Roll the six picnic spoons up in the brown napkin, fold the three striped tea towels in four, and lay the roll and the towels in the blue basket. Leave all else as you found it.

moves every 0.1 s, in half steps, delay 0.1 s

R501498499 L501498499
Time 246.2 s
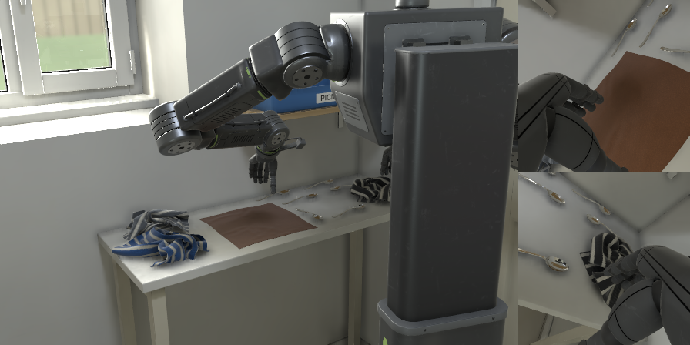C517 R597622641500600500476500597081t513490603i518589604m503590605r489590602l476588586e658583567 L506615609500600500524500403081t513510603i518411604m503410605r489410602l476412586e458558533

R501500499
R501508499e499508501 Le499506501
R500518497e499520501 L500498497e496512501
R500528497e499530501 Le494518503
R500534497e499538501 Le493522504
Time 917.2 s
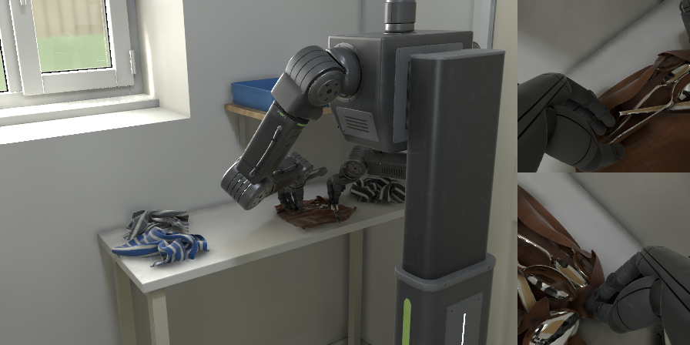C517 R559651672498599512456489589000t512539602i520539604m504538603r491536547l481535543e637606610 L529646651519597517537509408018t513476605i518446605m504445606r489445602l477444592e493597556

R507478499497502497500 L489474494t500501500i500498500r500499500l500498500
R510468499499500499500t502506497i498496498m501498498r500500501l500499501 L483468488
R511462497500498500500t501499500i500503500m501504500r501497503l500499502 L476468484t500502500m500498500r500498500l500498500
R511464495503496503500t500489502i501511501m501513502r500498507l500499504 L472472479501500501500
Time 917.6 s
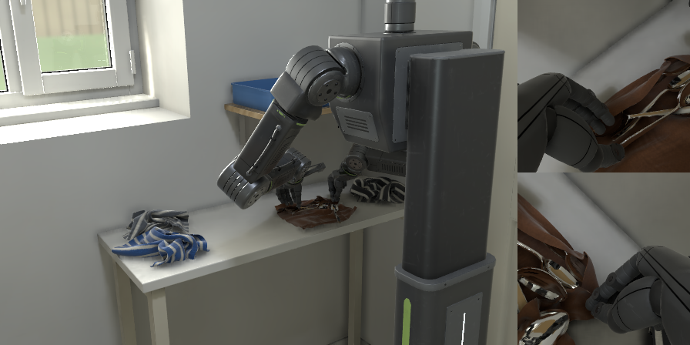C517 R561648673499599510457490590000t513539602i520540605m504539603r491536548l481535544e638605610 L527643651519597517537509408020t512477605i518444605m504445606r489444602l477442592e491596555

R513468493501496504500t500493502i500506500m501508502l501498505 L469476479501500504500t500502500i500499500r500498500l500498500
R516472493503496506500t499488502i501509500m501511502r500500504l501499504 L468480478l500499500
R516474493503496506500t500491501i500509500m500508501l501499502 L468484478500498506500
R510482496501496504500m500507500r500500501l500500502 L478488482
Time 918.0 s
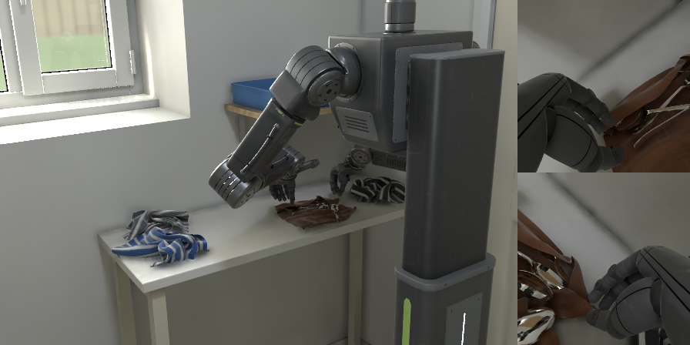C517 R563642672496599511455488588009t512529604i520550605m506550605r492534554l482533549e642604610 L521638647517597517537510408023t512479605i518443605m504443606r489442602l477440592e487594552

R504490496t500496500r500500501l500500501
hold
hold
R501500499
hold
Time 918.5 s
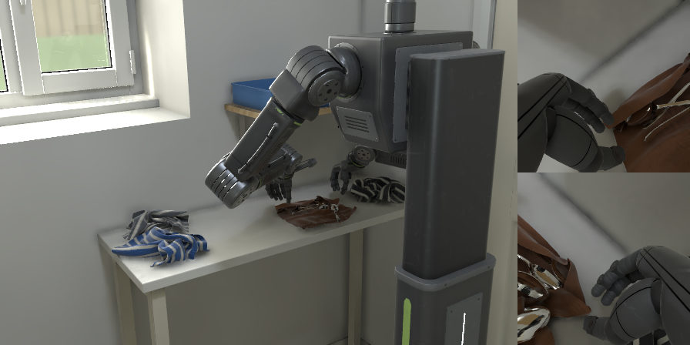C517 R564641671494599511454487588020t513524604i520556605m505555605r492534555l482533550e644603611 L519637646516597517538510408023t512479605i518443605m504443606r489442602l477440592e485593550

hold
R502500473500498497500t500502500i500498500m500498500 L492502500i500499500m500499500
R504500449500494494500t500505499m500498499 L480504502t500501500l500499500e487488501
R505500429502492493500t500502500m500498500 L472504502
R504502425503492492500t500503500i500495500m500496500 L472502502r500499500
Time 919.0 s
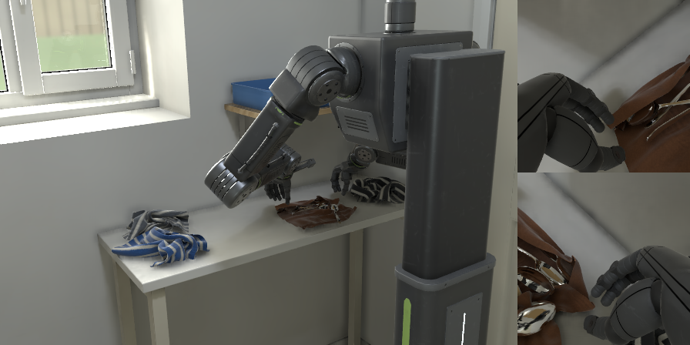C517 R564641668496599511453488587017t513525604i520555605m505554605r492534555l482533550e645604609 L518638646516597517538510408024t512479605i518442605m504442606r489442602l477440592e484593550

R502506424502492490500t500502501 L474504502
R501508425502492490500t500503500i500495500m500496500 L480502502
R498512428500490492500t500504500i500495500m500495500 L486502502
R496518429499490490500t500505500i500495500e506502475
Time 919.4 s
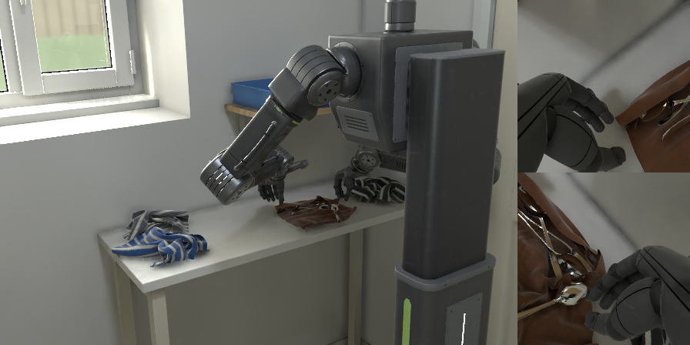C517 R565642655500599513448489585009t513528605i520550605m505550605r492534555l482533550e647604602 L513639647516597517538510408025t512480605i518442605m504442606r489441602l477440592e482591549

R495520436499490490500i500495500m500495500
R496522443500492492500t500504500i499495500m500495500
R497522459t500505500
R497524473t500504499i499497499m500498499
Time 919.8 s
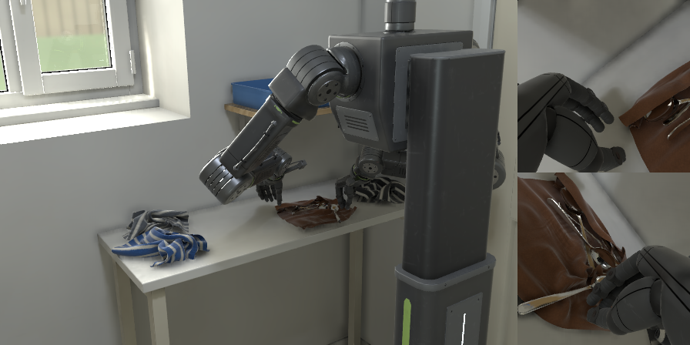C517 R564645644505599513442492581000t513533605i520544606m505544605r492534555l482533550e648605598 L512639647516597517538510408025t512480605i518442605m504442606r489441602l477440592e482591549

R498524486t501511497i499494498m499496498r500500498l500500498
R499524496t501511496i499494498m499495498l501500498
Rt500505498i499497499m500497499r500500497
R501508499t500503499l501500498
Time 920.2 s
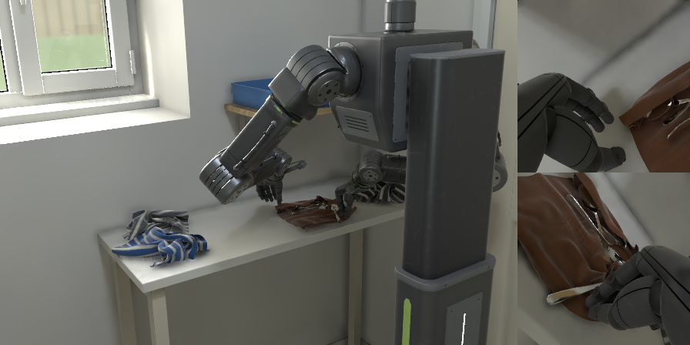C517 R564649641506599513442493581000t513537604i520542606m505542605r492534554l482533549e648605595 L512639647516597517538510408025t512480605i518442605m504442606r489441602l477440592e482591549

Rt501510497i498494498m500495498r500500498
Rt502517493i498492496m499492496r500500498l500500498
Rt502519492i498491496r500500498l500500498
Rm499492496r500500498
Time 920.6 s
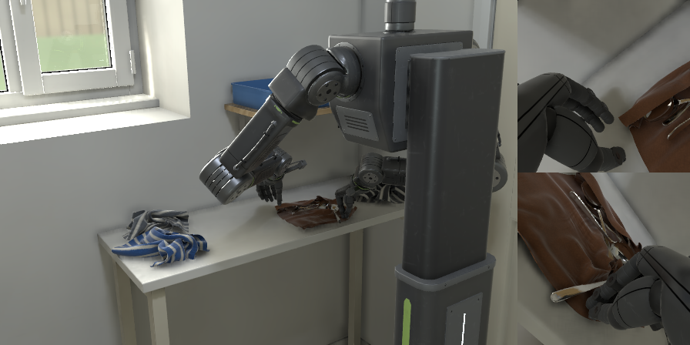C517 R564650641506599513442493581000t512536604i520541605m505541605r492534551l483533546e648605595 L512639647516597517538510408025t512480605i518442605m504442606r489441602l477440592e482591549

Rr500500498l500501498
Rt502516493r500501498
R499498499
R490498498r500501499l500501499
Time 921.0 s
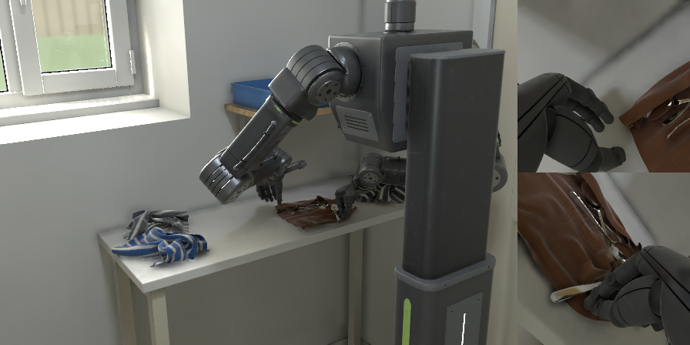C517 R564650641506599513442493581000t513541603i521539604m504540604r492534549l482534544e648605595 L512639647516597517538510408025t512480605i518442605m504442606r489441602l477440592e482591549

R479498498499498499500r500501499
R472498499
R470498498m500493496r499501499l500501499
R470498501
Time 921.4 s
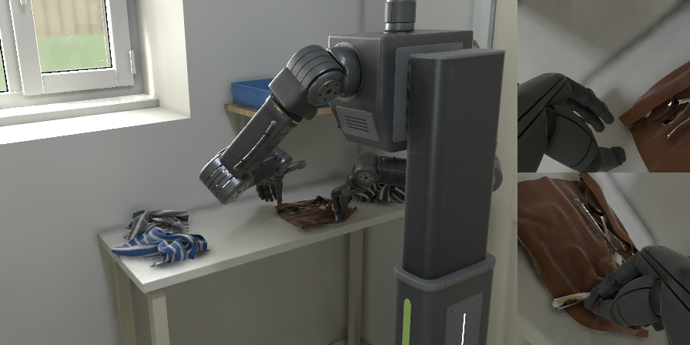C517 R560650641506599513441494581000t513542603i521539604m504540604r492535548l482535543e645606595 L512639647516597517538510408025t512480605i518442605m504442606r489441602l477440592e482591549

R470498501
R472500505
R472500505m501498499
R471498508t501497501i498500500m502504502
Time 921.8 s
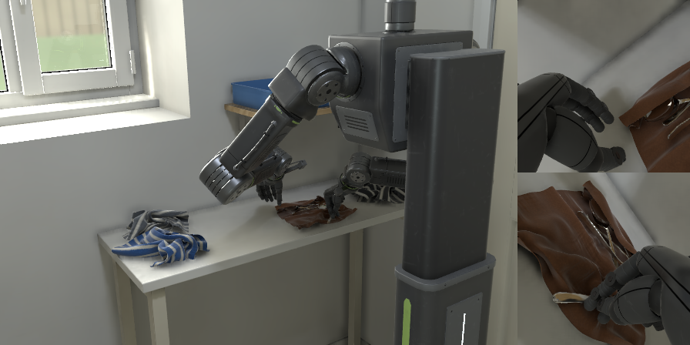C517 R555650642506599513441494581000t513546601i521538604m503535602r491536547l482535543e639608596 L512639647516597517538510408025t512480605i518442605m504442606r489441602l477440592e482591549

R473498509t500493503i499502501m502506503r500500502l501499502
R473498512t499492503i499502501r500499504l501498504
R474500513t498494502r500499505l501498504
R476500515t498494502m500506504r500499504l500499504
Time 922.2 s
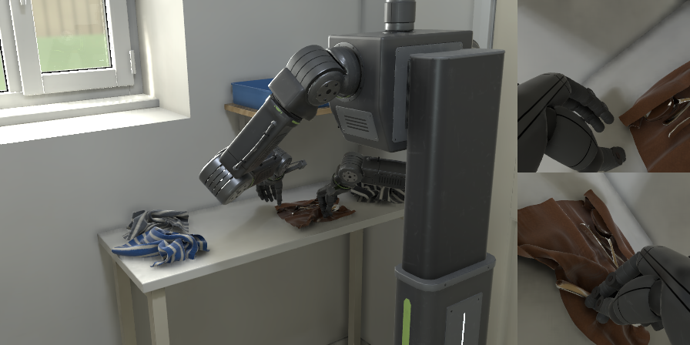C517 R550650643507599513441494580000t514544602i521542606m505535601r491535550l482534545e634609597 L512639647516597517538510408025t512480605i518442605m504442606r489441602l477440592e482591549

R478500515t498494501i500499500r500499503
R486498511t498497500i499497499m500504503l500500502
R491498505t499503499i498494498m500502502r501500500l501500500
Rt501510495i497491496m500500501r500500498l500500498
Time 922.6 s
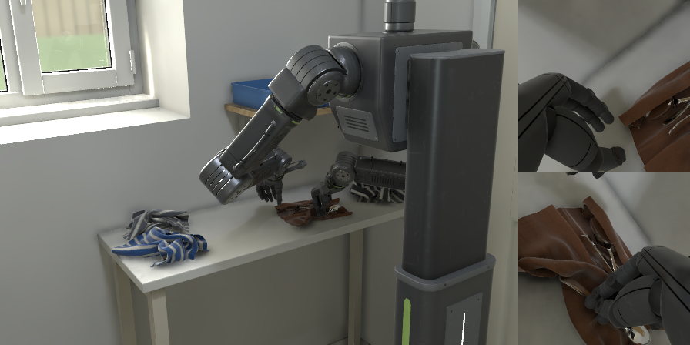C517 R546650646506599513441494581000t513543601i521541605m504534601r491534554l482533549e630609599 L512639647516597517538510408025t512480605i518442605m504442606r489441602l477440592e482591549

Rt501511495i497491496m500499500l501500498
Ri496492496r500500498l500500498
Ri496494497r500500498l501501498
Rt501509496r500500498
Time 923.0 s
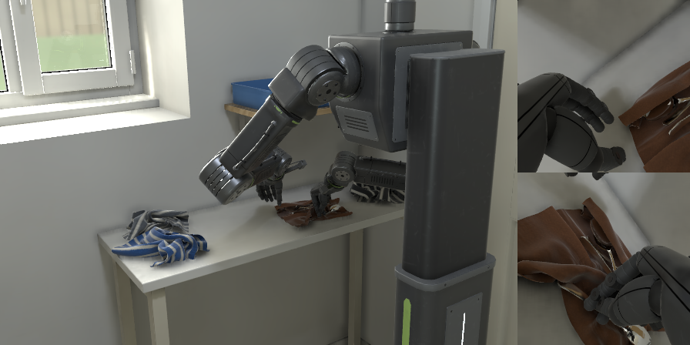C517 R546650646506599513441494581000t513545601i521538604m504534601r492534551l482533546e630609599 L512639647516597517538510408025t512480605i518442605m504442606r489441602l477440592e482591549

R501498499r500500498l500500498
R503488497r500500498l500500498
R504480499
R506474497500500503500r500501498l500501499
R506474495r500501499e511498506
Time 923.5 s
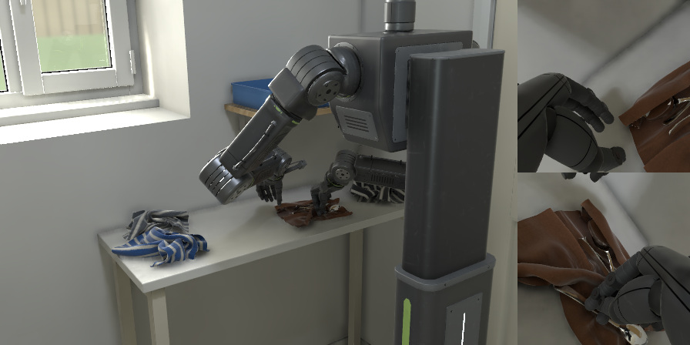C517 R546649646506599513441494581000t513546601i520539604m504534601r492534549l482534544e630609599 L512639647516597517538510408025t512480605i518442605m504442606r489441602l477440592e482591549

R509476489503496509500t501503498i498496498m500503501r500500501l500500501
R515482483508492514500t500495502i499500500m501507503r500500503l500499503
R520488481511488520500t500484503i500509501m501514504r500499507l501499506
R520490478511488523500t500483503i500509501m501515504l500499505
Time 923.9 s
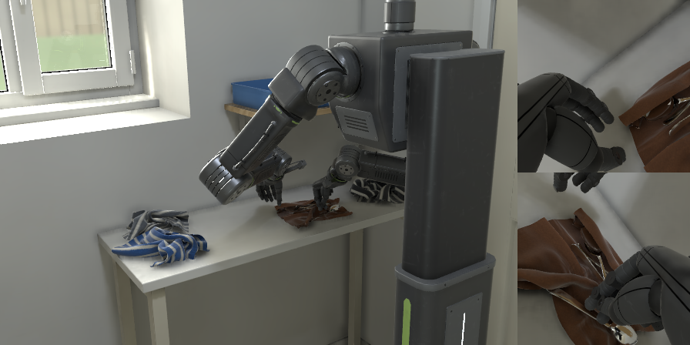C517 R548645644500599515439488579000t513545601i520540605m504535601r492534550l482534545e636608598 L512639647516597517538510408025t512480605i518442605m504442606r489441602l477440592e482591549

R515494483508492517500i500509501
Ri501507501m501514506
Rt499485505i501506502r500500501l500500501
R501500499i500502500
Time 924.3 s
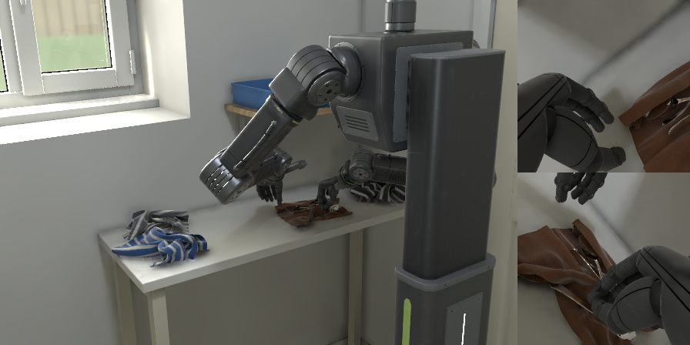C517 R550644642490598519437479575000t514536602i521548605m505543603r492534555l482533549e642607597 L512639647516597517538510408025t512480605i518442605m504442606r489441602l477440592e482591549

Ri499500500
hold
hold
R504506502501506501500t500503499i500498499m500499499
R508512506503514503500t501508498i499496499m500496499r500501498l501500499
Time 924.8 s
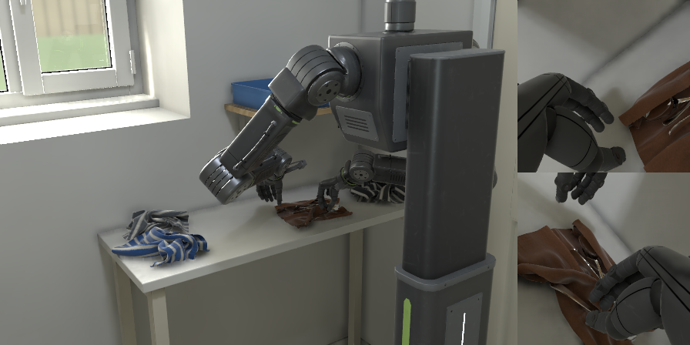C517 R550644642490598519437479575008t512529604i520549605m505550605r492533555l482533550e642607597 L512639647516597517538510408025t512480605i518442605m504442606r489441602l477440592e482591549

R513518507504520504500t500501500i500499500m500499500r499500500l501500500
R511518506504522504500t501505498i499498499m500498499r500500499l500500499
R510512505t501510496i499495498m500495498r500500498l500500498
R504506502501508501500t500499500i500501500m500500501r500500501l500500501
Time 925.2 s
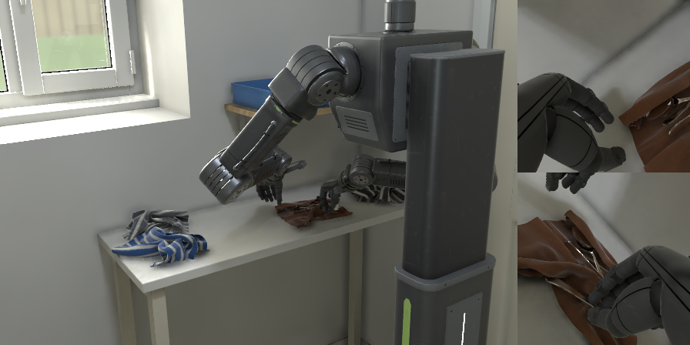C517 R551646643490597522445477580001t513533603i519547605m505547604r492534555l482533550e641608592 L512639647516597517538510408025t512480605i518442605m504442606r489441602l477440592e482591549

Rt500502500i500499500m500499500r500501500l501500500
R501500499t500497501i500501500m500501500r500501498l500500498
Rt501505499i500497500m500498499r500500497l500500498
Rt501511496i499494498m499495498r500500498l500500498
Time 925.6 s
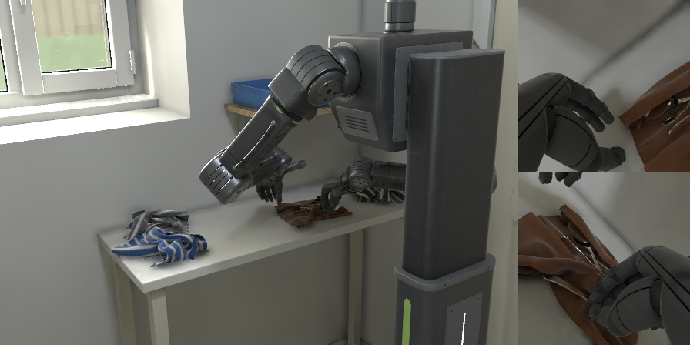C517 R551647644490597522448476582000t513536603i519546604m505545604r492534554l482533549e640608591 L512639647516597517538510408025t512480605i518442605m504442606r489441602l477440592e482591549

Rt501512495m499494498r500500498l500500498
Rt499494503i501502501m500502502r500499503l500500501
Rt500493503r500499503
Rt500494502
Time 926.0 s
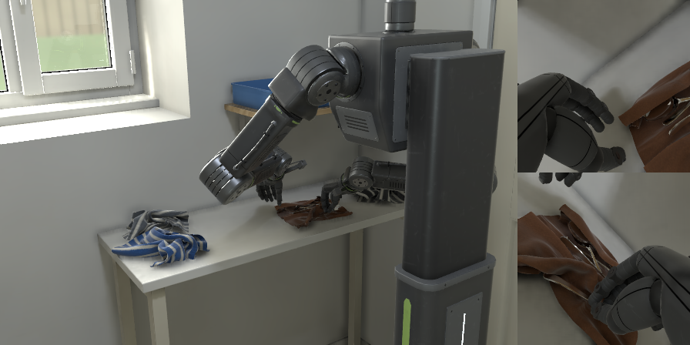C517 R552647644490597522448476582000t513538602i519545605m505544604r492534552l482533547e640608591 L512639647516597517538510408025t512480605i518442605m504442606r489441602l477440592e482591549

Rr500500501l500500501
Rm500501500r500501501l500500501
Rl500500501
Rl500500501
R501504499
R501508499
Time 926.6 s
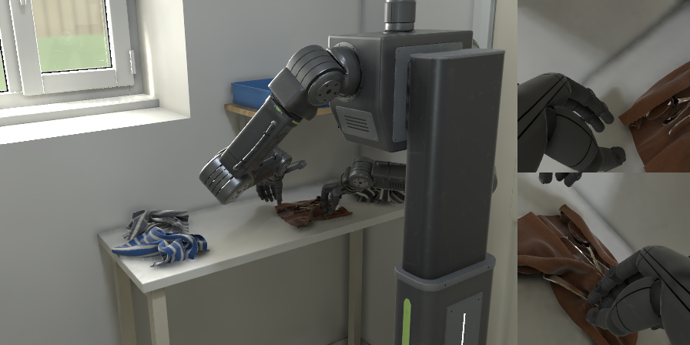C517 R552647644490597522448476582002t513532604i520547605m505547606r492534555l482533549e640608591 L512639647516597517538510408025t512480605i518442605m504442606r489441602l477440592e482591549

R501510499
R500510500501500501500
R500510500
R500510500
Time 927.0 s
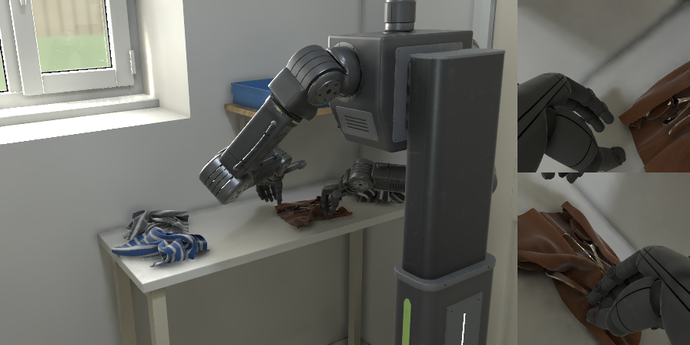C517 R552649644490597522448476582002t513532604i520547605m505547606r492534555l482533550e640608591 L512639647516597517538510408025t512480605i518442605m504442606r489441602l477440592e482591549

R501508499
hold
hold
hold
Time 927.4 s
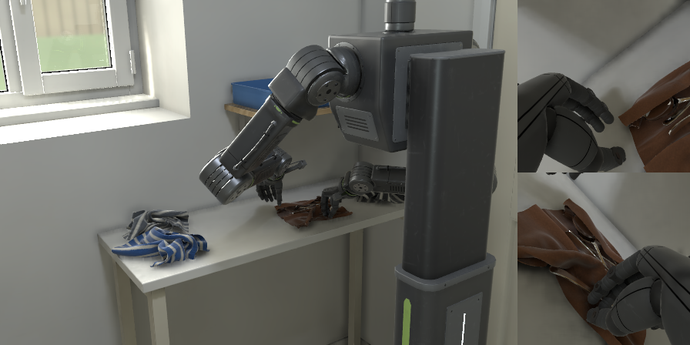C517 R551651644490597523448475582002t513532604i520547605m505547606r492534555l482533550e640608590 L512639647516597517538510408025t512480605i518442605m504442606r489441602l477440592e482591549

hold
R500502500
hold
R501504499
R501504499t500499500
hold
hold
Rt500498501
hold
hold
Rt500497501
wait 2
R500504500497502500500t500494501i500502500m500502500
R500504500493502496500
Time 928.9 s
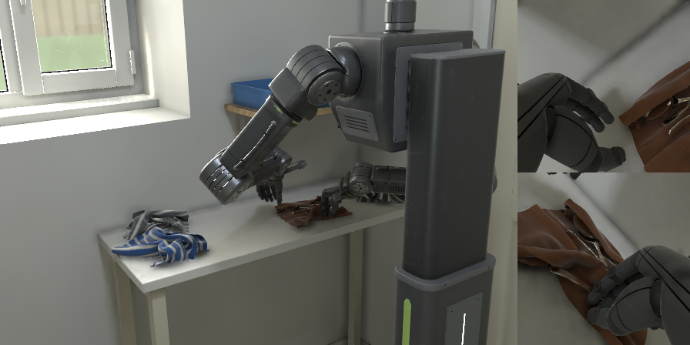C517 R551651644490597523448475582002t512533604i520547605m505547606r492534555l482533550e640608590 L512639647516597517538510408025t512480605i518442605m504442606r489441602l477440592e482591549

R500502500489502494500t501491501i500504500m500504500
R500502500487500493500t501490501
R501502499489500494500t501487501i500504500m500504500
R503502497492500494500t501487501i500503500
